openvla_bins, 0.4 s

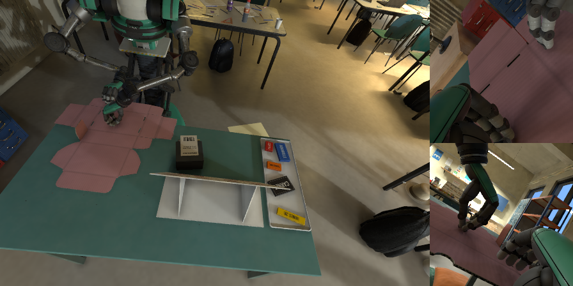R -556 -222 1082, -8 99 9, -4 8 -100, 60, tips 15 9 124, 21 84 125, 4 84 125, -13 85 122, -28 87 109. L -496 -108 976, -14 74 66, 99 13 7, 0, tips 13 -40 123, 21 -49 124, 4 -50 125, -12 -51 122, -28 -53 109. Base. Camera 1557, 13 -61 -78

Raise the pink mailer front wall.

127 141 122 127 129 128 159 128 128 128 128 128 128 128 128 128 128 128 128 128 128 128 128 128 128 128 128 128 0 128 128 128 128 128 128 128 128 128 128 128 128 128 128 128 128 128 128
